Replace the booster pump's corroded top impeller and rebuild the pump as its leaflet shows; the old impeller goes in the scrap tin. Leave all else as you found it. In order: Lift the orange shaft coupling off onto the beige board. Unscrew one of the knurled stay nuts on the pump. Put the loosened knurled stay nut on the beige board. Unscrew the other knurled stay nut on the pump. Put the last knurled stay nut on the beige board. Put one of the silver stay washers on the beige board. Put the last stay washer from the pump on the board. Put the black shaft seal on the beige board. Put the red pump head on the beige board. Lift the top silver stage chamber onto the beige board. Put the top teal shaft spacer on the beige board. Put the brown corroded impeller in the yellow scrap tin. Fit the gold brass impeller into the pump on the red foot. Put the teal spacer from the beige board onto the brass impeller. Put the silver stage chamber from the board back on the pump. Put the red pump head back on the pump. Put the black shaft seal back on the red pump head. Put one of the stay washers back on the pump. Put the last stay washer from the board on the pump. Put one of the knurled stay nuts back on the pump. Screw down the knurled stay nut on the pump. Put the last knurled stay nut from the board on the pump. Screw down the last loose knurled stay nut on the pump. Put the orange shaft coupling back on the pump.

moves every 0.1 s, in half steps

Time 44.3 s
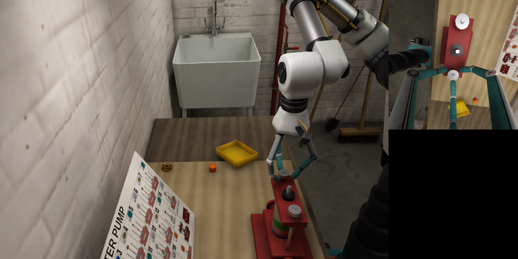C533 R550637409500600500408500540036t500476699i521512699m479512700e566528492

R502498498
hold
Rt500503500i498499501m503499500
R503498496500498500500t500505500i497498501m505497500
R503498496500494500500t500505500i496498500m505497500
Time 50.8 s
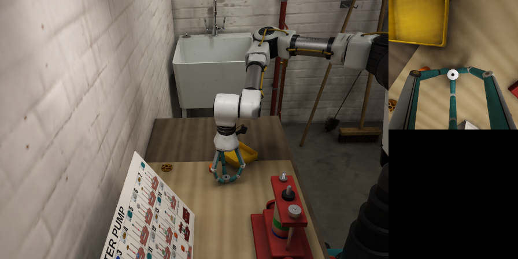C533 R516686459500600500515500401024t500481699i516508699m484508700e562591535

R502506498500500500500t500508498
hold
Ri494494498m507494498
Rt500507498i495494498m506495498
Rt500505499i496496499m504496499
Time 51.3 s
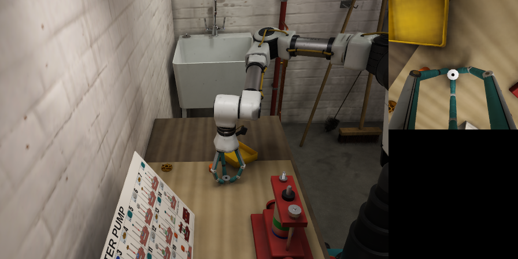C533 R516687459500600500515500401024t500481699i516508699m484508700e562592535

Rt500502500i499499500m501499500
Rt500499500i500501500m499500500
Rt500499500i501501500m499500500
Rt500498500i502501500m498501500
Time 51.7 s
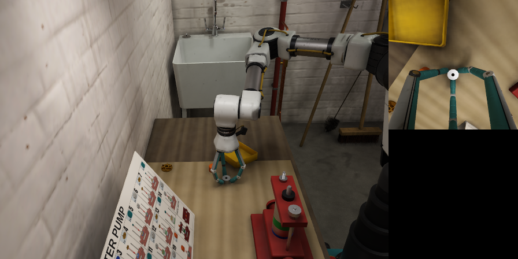C533 R517687459500600500515500401028t500479700i518510700m482509700e562592535

R502490498t500498500i502501500m498501500e500490500
R502476498t500495500i505502500m494504500
R500450498500502500500i504502500
R503426494500508500500i503502500
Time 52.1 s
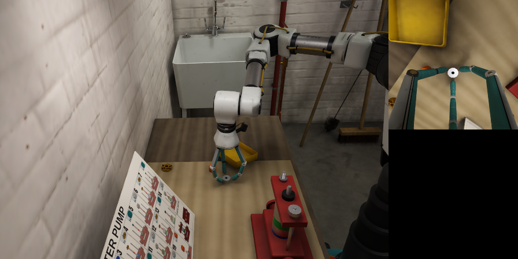C533 R517682459500600500514500401039t500474700i522512700m477513700e562589536

R506402485500526500500m500501499
R513386468500546500500e499444496
R522384449500566500500e489438478
R529388434500578500500
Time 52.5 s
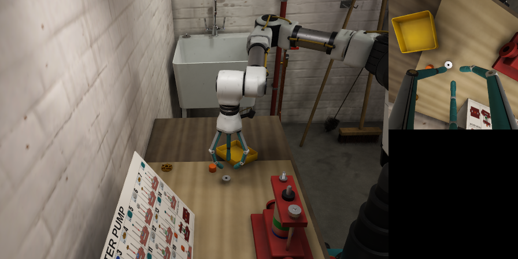C533 R519663453500600500485500401039t500474700i523513700m477513699e562580535

R533396420500588498500
R536404415500596498500
R537410407500604498500e477438438
R540416403500610500500e480436434
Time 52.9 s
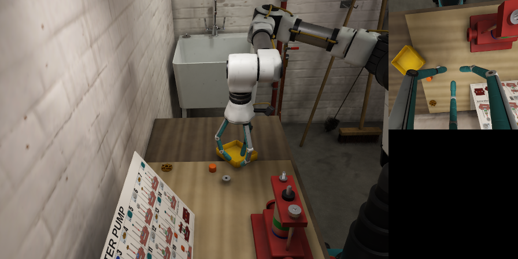C533 R525646438500600500433500426040t500474700i523513700m477513699e558570525

R542420399500614500500e483430426
R545426396500616500500e486432421
R545432394500616500500e489432413
R546436390500616500500e494434410
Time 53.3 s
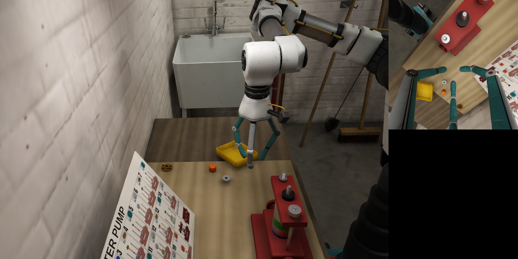C533 R532633420500600501401500487040t500474700i523513700m477513699e555557510

R546442388498612500500e501434407
R546446386498610500500
R549454384498604500500
R549462382500600500500
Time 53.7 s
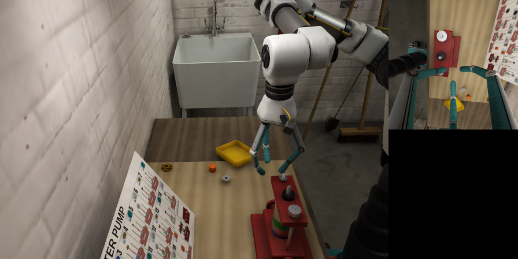C533 R540624400500600500414500551040t500474700i523513700m477513699e556545492

R549478380500590500500
R548494386500580500500e521462392
R539520405500564500500
R529542432498550500500
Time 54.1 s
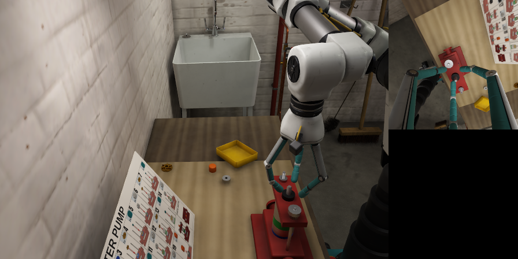C533 R548625381500600501446499584040t500474700i523513700m477513699e559538472

R518562462498532502500
R508570485
R505562497500506500500
R502544498
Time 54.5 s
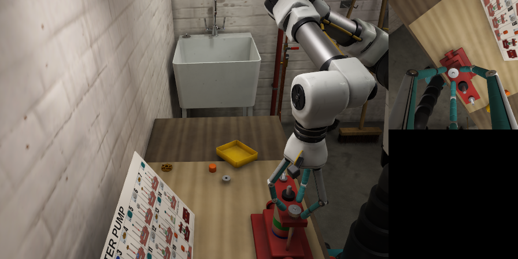C533 R549636378500600500455500589040t500474700i523513700m477513699e558541467

R500522498
R502508498
hold
hold
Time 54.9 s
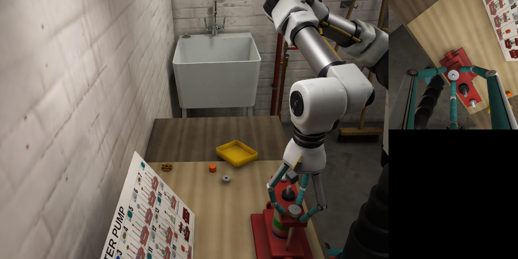C533 R549638378500600500455500589040t500474700i523513700m477513699e557542466

hold
Rt500503500i497499500m502499500
Rt500505500i495497500m504498500
R500498500t500505500i495497500m504498500
Rt500505500i495497500m504498500
Rt500505500i495497500m504498500
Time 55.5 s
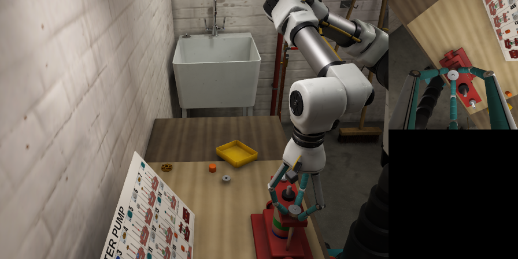C533 R549638378500600500455500589028t500480700i518510700m482511699e557542467

R502498498500496502500t500501500i495497500m504498500
R502498498500488502500i499500499m504497500
R502500498500474500500t500508498i491495497m507495498
R502500498500454500500t500515495i482490493m515491494
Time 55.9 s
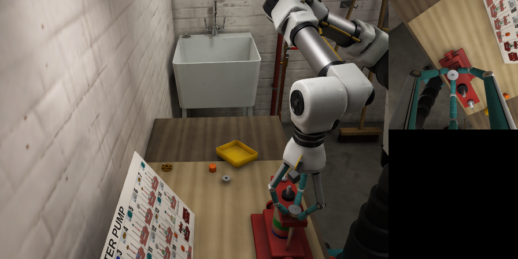C533 R549638378500600500449500586025t500481700i516510700m484509700e557543467

R502500498500432500500i482489493m515492494
R502498500500404500500i484489494m516493494e484530510
R502498500500380500500
R502498500500364500500t500514495i484489493m518492493
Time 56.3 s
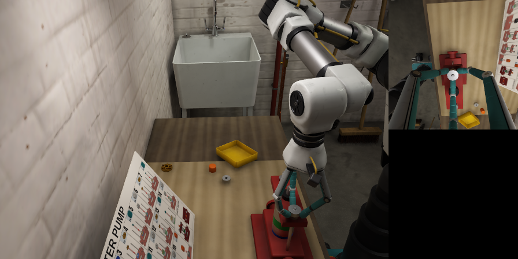C533 R549638378500600500413500549023t500482699i515509700m484509699e554548468

R502498500500360500500t500516495i481488492m519491493e480544509
R502498500500358500500t500514496i483490493m517492494
R502498500500358500500
R500498500500358500500t500515495i480488492m519490493
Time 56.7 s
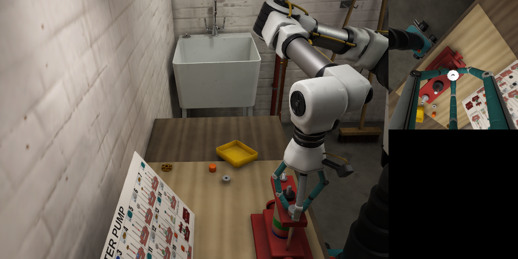C533 R549638378500600500406500466023t500482699i515508700m484509699e551556470

R500498500500358500500t500513496i484490493m515492494e488538502
R500498500500358500500t500514495i481489492m517491493
R500498500500358500500t500516495i479488491m520490492
R500498500500358502500t500518494i477487490m522488491e492530501
